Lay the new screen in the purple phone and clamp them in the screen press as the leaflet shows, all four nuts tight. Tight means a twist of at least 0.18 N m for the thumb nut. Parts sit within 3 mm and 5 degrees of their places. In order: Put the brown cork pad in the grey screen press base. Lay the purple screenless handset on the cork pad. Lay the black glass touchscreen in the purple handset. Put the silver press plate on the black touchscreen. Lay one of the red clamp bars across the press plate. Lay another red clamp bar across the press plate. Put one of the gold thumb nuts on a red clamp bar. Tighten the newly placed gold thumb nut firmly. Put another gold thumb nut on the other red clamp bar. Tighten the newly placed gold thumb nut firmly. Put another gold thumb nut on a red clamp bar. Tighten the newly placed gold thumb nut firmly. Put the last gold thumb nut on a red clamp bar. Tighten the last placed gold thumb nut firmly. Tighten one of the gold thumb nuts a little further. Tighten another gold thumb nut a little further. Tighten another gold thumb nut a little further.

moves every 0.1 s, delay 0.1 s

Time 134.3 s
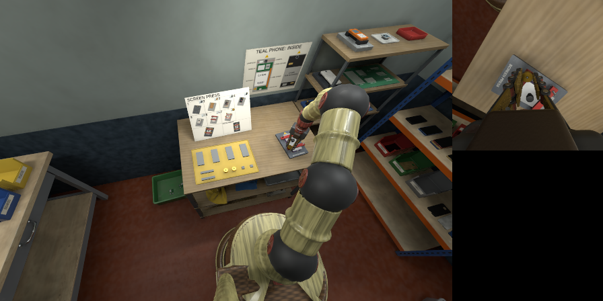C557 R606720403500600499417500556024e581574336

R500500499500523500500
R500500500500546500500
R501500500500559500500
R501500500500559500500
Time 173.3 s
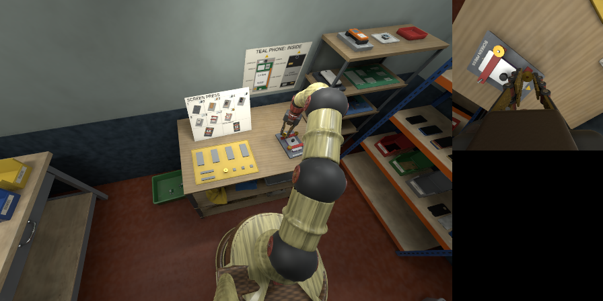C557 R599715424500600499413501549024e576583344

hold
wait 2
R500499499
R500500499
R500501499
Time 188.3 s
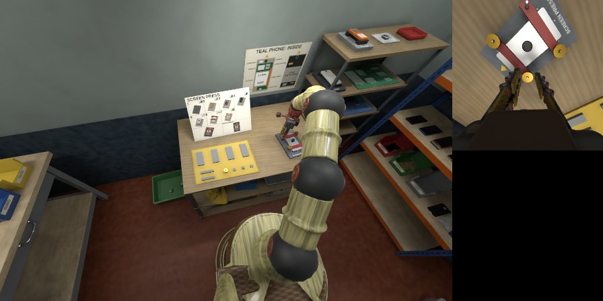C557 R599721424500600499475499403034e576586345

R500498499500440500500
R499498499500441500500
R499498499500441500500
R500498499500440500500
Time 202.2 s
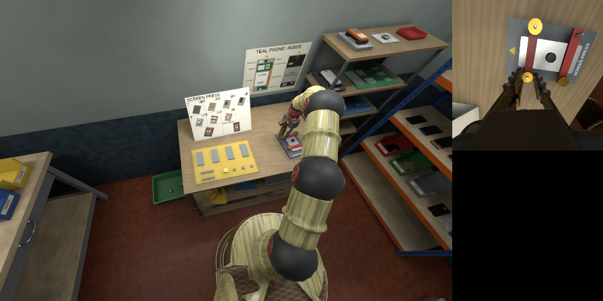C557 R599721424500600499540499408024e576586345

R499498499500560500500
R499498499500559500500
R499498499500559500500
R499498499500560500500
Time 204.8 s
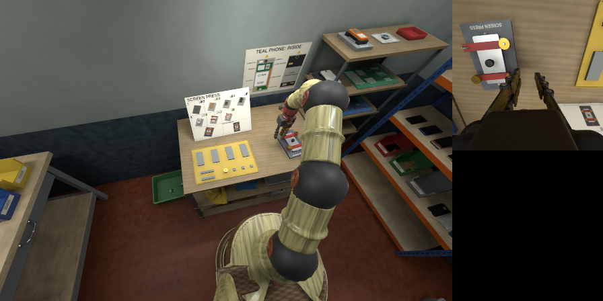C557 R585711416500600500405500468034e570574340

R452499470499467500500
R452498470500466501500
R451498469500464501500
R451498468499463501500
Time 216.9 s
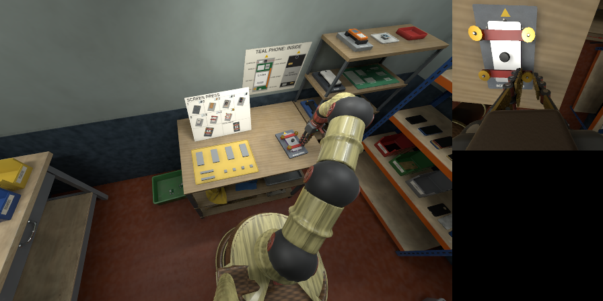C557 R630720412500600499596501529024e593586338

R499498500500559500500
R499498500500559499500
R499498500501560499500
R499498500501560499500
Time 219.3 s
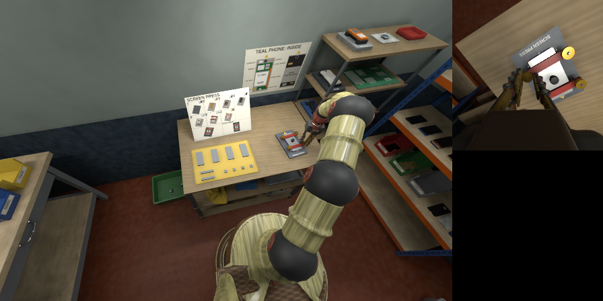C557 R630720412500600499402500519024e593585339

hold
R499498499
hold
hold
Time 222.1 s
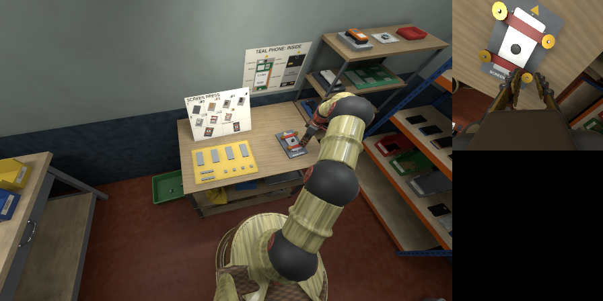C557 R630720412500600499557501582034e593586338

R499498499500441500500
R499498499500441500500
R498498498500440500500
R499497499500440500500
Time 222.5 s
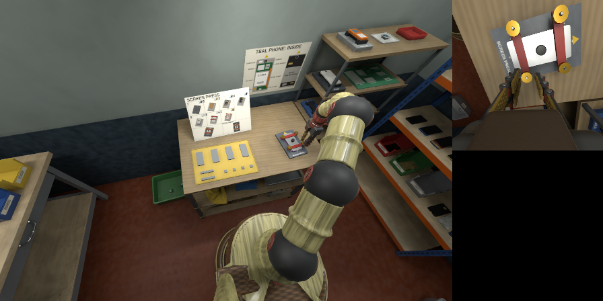C557 R630721412500600499478501598034e593586339

R499498499500453500500
R499498499500475500500
R499498498
hold
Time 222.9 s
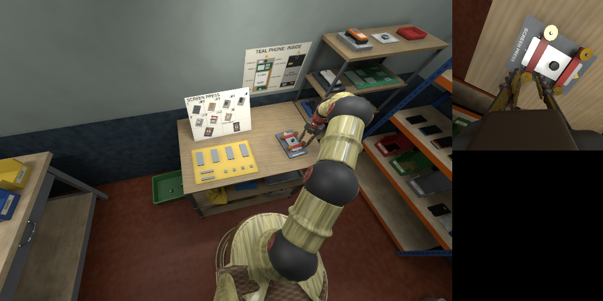C557 R630720412500600499425501566034e593586339

hold
R499498499
hold
R499498499501500500483
Re502502506
hold
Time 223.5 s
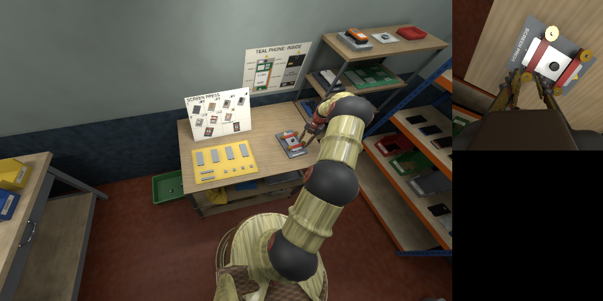C557 R630720412500600499424501565034e593586338

hold
hold
R498498500500500500500
hold
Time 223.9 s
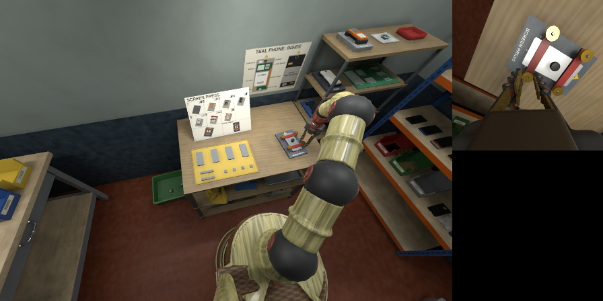C557 R630720412500600499424500565025e593585339

hold
hold
hold
R499498500500512500500
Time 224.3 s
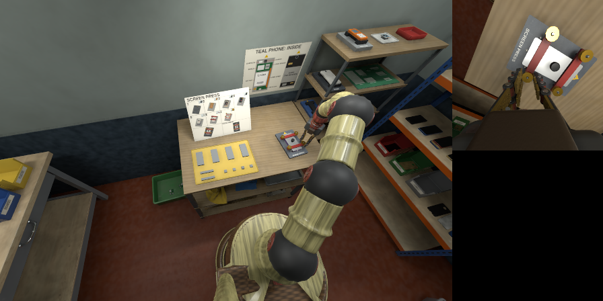C557 R630720412500600499424501565024e593585339

R499498500500534500500
R499498500500552500500
R499498500500559500500
R499498500500560499500
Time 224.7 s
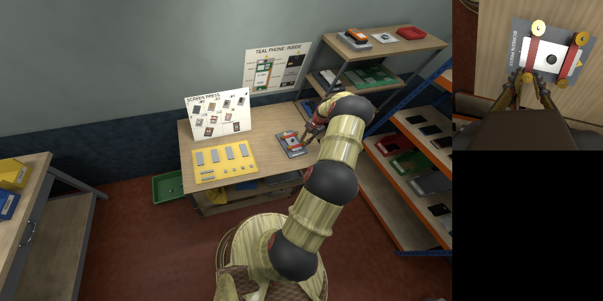C557 R630720412500600499455501589024e593586339

R499498500500560499500
R500498500500560500500
R500498500501560500500
R500498500501561500500
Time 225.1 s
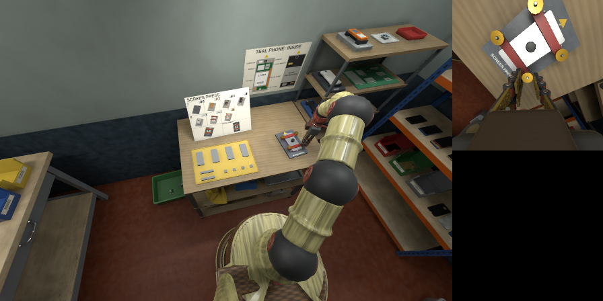C557 R630720412500600498534502594024e593586339

R500498500501561500500
R500498499501560500500
R500498499501560500500
R499498499500560500500
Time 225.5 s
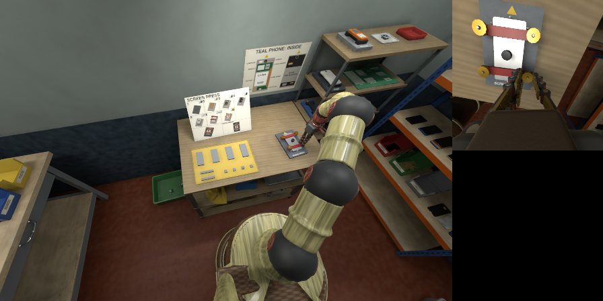C557 R630721412500600499592501539024e593586339

R499498499500560500500
R499498499500560499500
R499498499500560499500
R499498499500559499500
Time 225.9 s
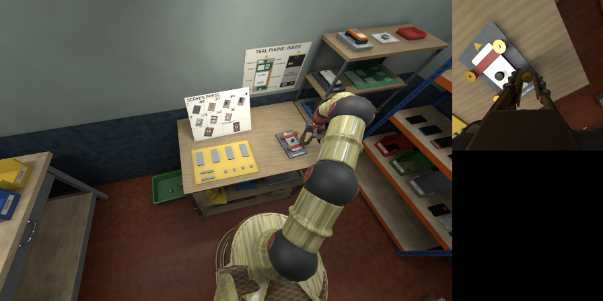C557 R630721411499600499591500458024e593586339

R499498499500559500500
R499498499500560500500
R499498499500560500500
R498498499500559499500
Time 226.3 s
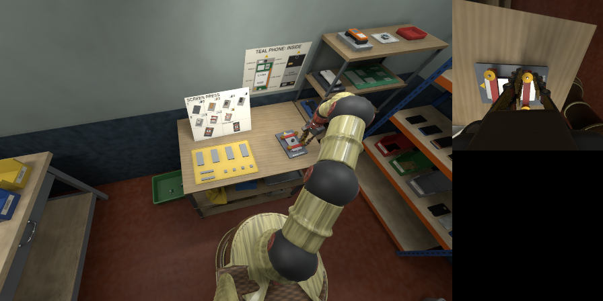C557 R630721411500600499531499405024e593586339

R498498499500559499500
R498498499500560500500
R498498500501560500500
R498498500501560500500
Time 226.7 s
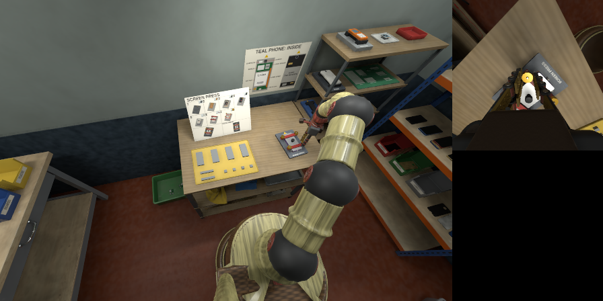C557 R630721411500600499452499412024e593586339

R498498500500559500500
R498498500500559500500
R499498500501560500500
R499498500501548500500
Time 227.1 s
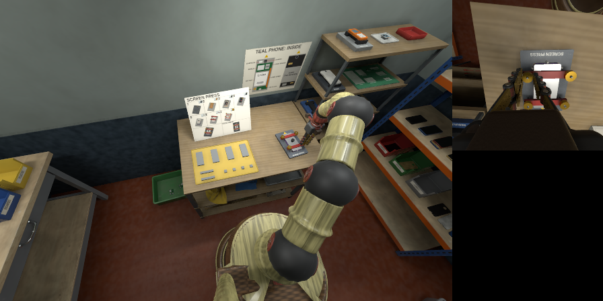C557 R630721411500600498403499476024e593586339

R499498500500525500500
R499498500500507500500
hold
hold
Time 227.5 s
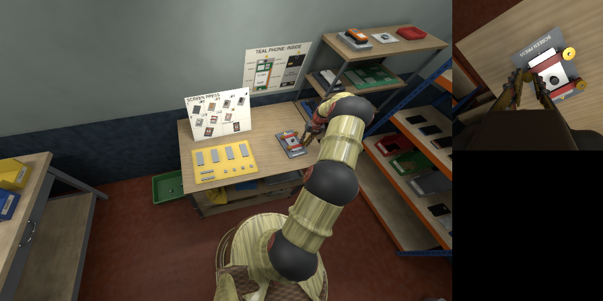C557 R630721412500600499402500519024e593586339

R499498500501500500510
hold
hold
hold
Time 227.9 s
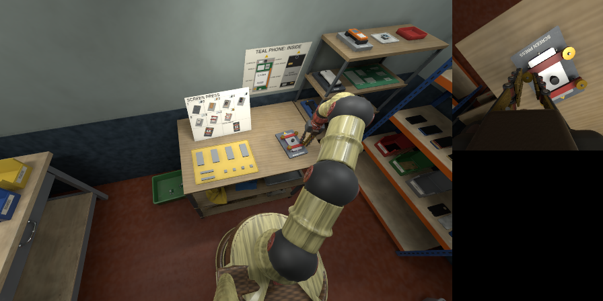C557 R630721412500600499402500519024e593586339

hold
hold
hold
hold
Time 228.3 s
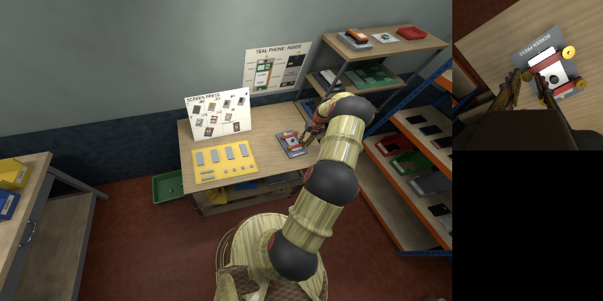C557 R630721412499600499402500519034e593586338

R499497498500487500500
R499498498500466499500
R499498499500448499500
R499498498500441500500
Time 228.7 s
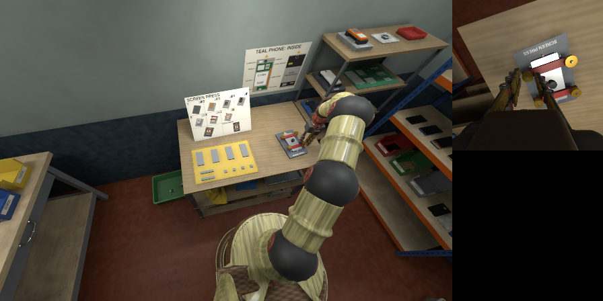C557 R630721412500600499401500490034e593585338

R499498498500440500500
R500498498500441500500
R499498499500441500500
R499498499500441500500
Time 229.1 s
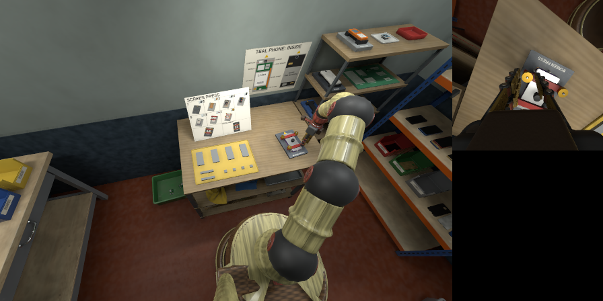C557 R630721411500600499440499420034e593585338

R499498499500440500500
R500498498500440500500
R500497499500441500500
R500498499500441500500
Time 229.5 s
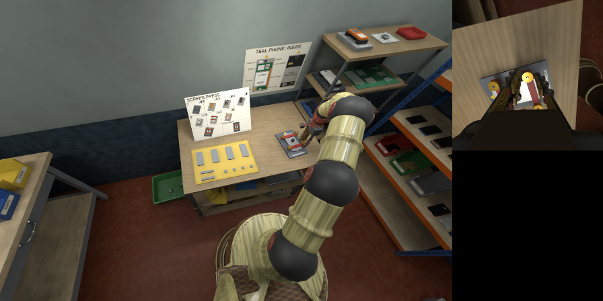C557 R630721411500600499518499402034e593586338

R500498500500440500500
R500498499500440500500
R499498499500441500500
R499498499500441500500
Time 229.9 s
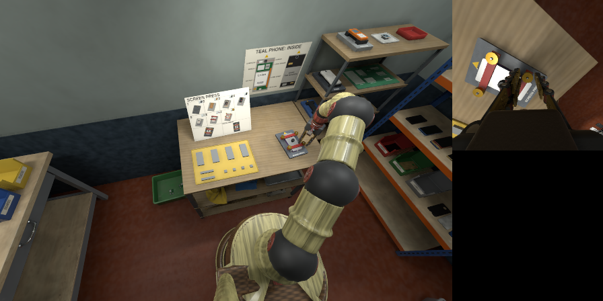C557 R630721411500600499584500446034e593586338

R499498499500440500500
R499498500500440500500
R499498499501441500500
R499498499501441500500
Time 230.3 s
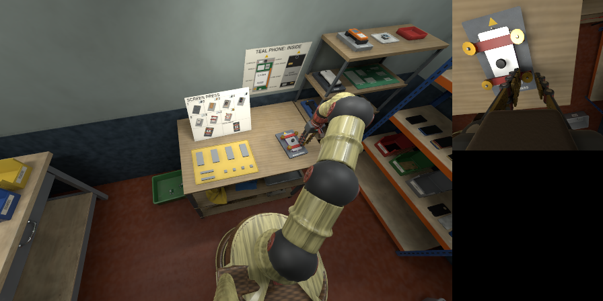C557 R630721412500600499597501525034e593586339

R499498499500441500500
R499498500500440499500
R499498500500440500500
R499498499500440500500
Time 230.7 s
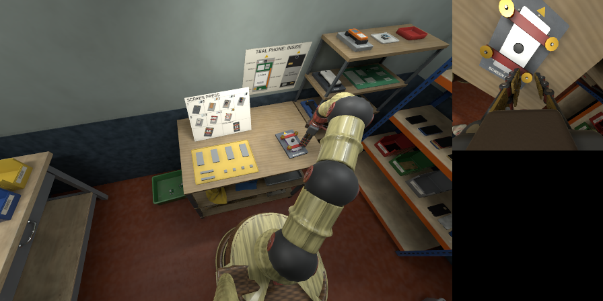C557 R630721412500600499547501588034e593586339

R499498498500441500500
R498498498501441500500
R498498498501441500500
R499497499500440500500
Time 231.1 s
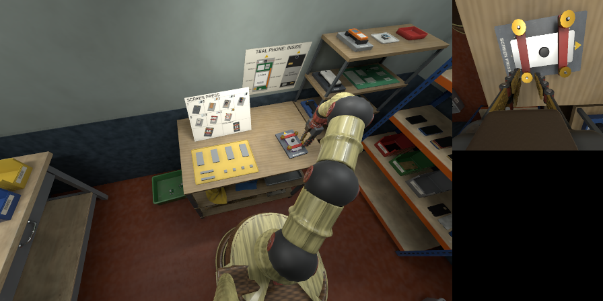C557 R630721412500600499468501595034e593586338

R499498499500453500500
R499498500500475500500
hold
R499497499500499500500
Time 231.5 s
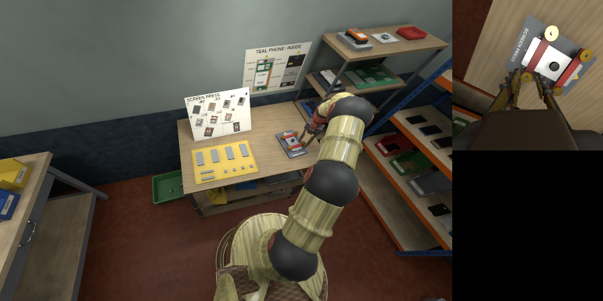C557 R630721412500600499424501565034e593586338

hold
hold
Re502500505
hold
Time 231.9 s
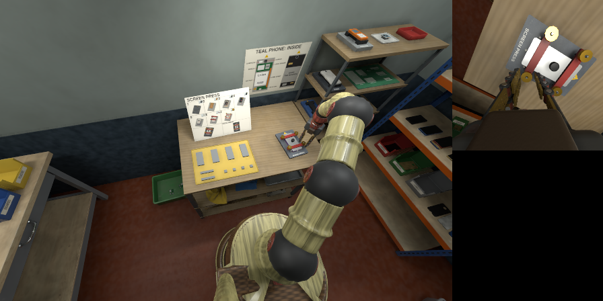C557 R630720412500600499424501565034e593586339

R500499499500500500483
R499498498
R499498498
hold
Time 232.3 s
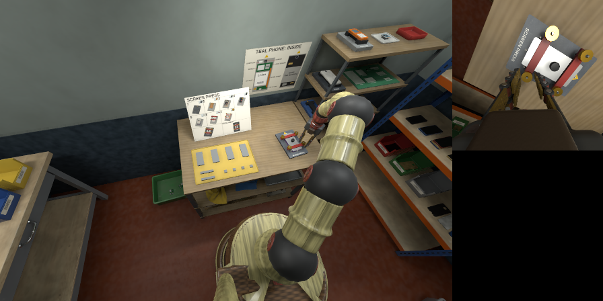C557 R630721412500600499424501565034e593586339

hold
hold
hold
hold
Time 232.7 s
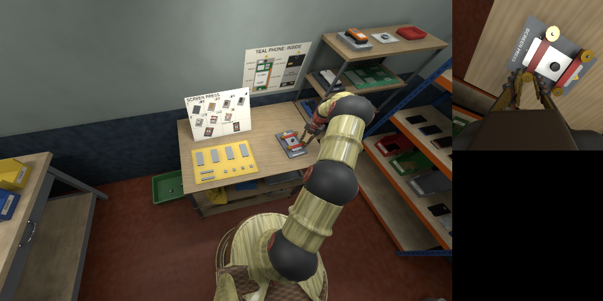C557 R630721412500600499424501565025e593586339

R499498500501500500492
hold
R499498500500513500500
R499498500500534500500
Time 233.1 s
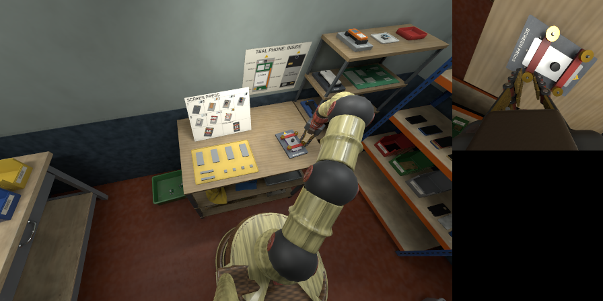C557 R630721412500600499425500566024e593586339

R499498500500552500500
R499498500501559499500
R499498500500560499500
R499498500500560499500
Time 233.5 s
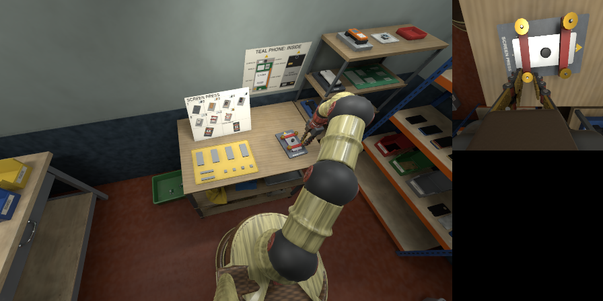C557 R630721412500600499484501599024e593586339

R499498500500561500500
R499498500500561500500
R499498500501560500500
R499498500501560500500
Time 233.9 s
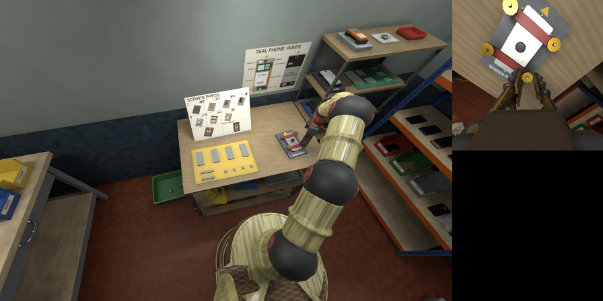C557 R630721412500600499561501579024e593586339

R499498500500560500500
R499498500500560500500
R499498500501560500500
R499498500501561500500
